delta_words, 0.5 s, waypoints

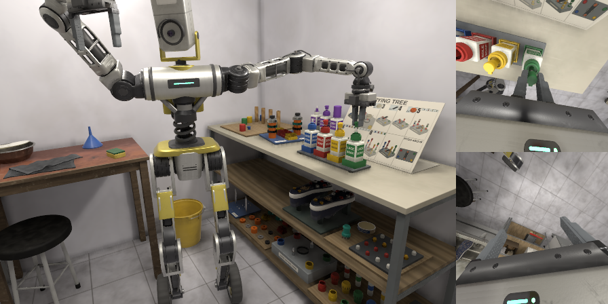R -324 -59 774, 0 100 0, 92 0 -38, 110. L 514 256 1153, 0 100 0, 46 0 -89, 19. Base. Camera 1231, -1 30 96, 100 4 0

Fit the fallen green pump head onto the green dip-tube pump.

R right 0 L down 10 near 1 tipaway 0 close 19 B500500500
